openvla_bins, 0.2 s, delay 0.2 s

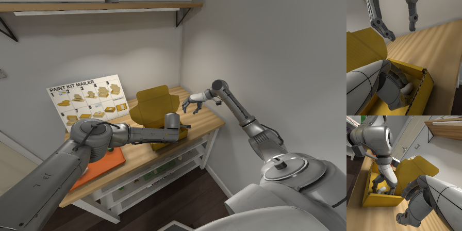R 108 -25 801, -24 70 68, -97 -24 -9, 44, tips 14 21 134, 25 81 136, 7 81 135, -11 81 131. L 15 106 826, 0 74 67, -3 67 -74, 32, tips 14 -26 134, 24 -74 135, 6 -73 135, -11 -75 131. Base. Camera 1457, 0 -74 -68

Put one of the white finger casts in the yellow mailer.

128 128 128 128 128 128 107 128 128 128 128 128 128 128 128 128 128 128 128 128 128 128 128 128 128 129 128 126 128 128 131 129 129 127 128 128 128 128 128 128 128
